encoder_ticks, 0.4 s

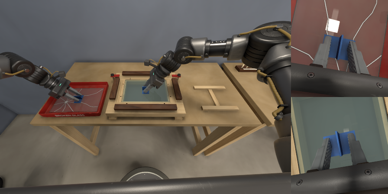R joints 101 21 -112 93 -38 17 -99, 571 -24 68, 3 56 -83, 100 -5 0, 31. L joints 104 52 -129 80 -44 44 -144, 557 378 25, -2 -58 -82, -100 3 0, 31. Torso joints 689. Base. Head -2 50. Camera 127 -3 520, 64 -3 -77, -4 -100 0
3194,2292,778,3100,1618,2242,924,31,3233,2642,584,2953,1546,2547,410,31,689,0,0,2048,2020,2618

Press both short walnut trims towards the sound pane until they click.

3223,2301,792,3116,1600,2253,948,31,3274,2648,584,2969,1516,2557,416,31,689,0,0,2048,2021,2618
